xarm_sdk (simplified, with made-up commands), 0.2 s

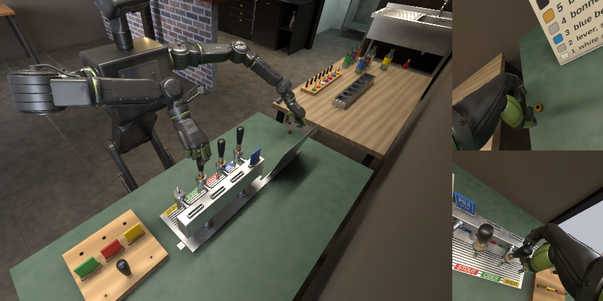R 489 -49 1069, 0 1 -100, 100 -9 0, 22, tips 15 31 124, 23 68 125, 6 66 125, -10 40 62, -21 39 57. L 493 609 852, 0 -1 -100, -98 -21 0, 19, tips 17 -23 106, 17 -70 108, 6 -43 74, -10 -40 66, -22 -39 60. Base. Camera 903 -373 1590, -49 54 -69, 72 70 3
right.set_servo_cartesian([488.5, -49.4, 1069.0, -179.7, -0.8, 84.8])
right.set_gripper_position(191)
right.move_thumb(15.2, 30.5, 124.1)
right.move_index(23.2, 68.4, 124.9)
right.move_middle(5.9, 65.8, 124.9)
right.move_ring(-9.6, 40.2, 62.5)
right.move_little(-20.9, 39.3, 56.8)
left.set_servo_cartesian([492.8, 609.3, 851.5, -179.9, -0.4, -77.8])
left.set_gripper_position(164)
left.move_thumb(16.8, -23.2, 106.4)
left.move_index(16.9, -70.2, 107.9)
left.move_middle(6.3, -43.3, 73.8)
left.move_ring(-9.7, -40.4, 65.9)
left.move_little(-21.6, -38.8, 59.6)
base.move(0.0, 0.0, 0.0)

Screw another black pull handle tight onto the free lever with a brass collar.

right.set_servo_cartesian([490.1, -50.5, 1068.2, -180.0, -0.2, 56.4])
right.set_gripper_position(58)
right.move_thumb(16.2, 45.6, 119.1)
right.move_index(23.0, 64.5, 124.1)
right.move_middle(5.8, 59.3, 123.0)
right.move_ring(-9.6, 40.2, 59.7)
right.move_little(-20.2, 39.7, 55.2)
left.set_servo_cartesian([492.6, 609.8, 851.2, -179.9, -0.4, -77.8])
left.set_gripper_position(166)
left.move_thumb(16.8, -23.6, 106.4)
left.move_index(16.9, -70.3, 107.9)
left.move_middle(6.3, -43.3, 73.7)
left.move_ring(-9.7, -40.4, 66.0)
left.move_little(-21.3, -38.9, 59.1)
base.move(0.0, -0.1, 0.0)
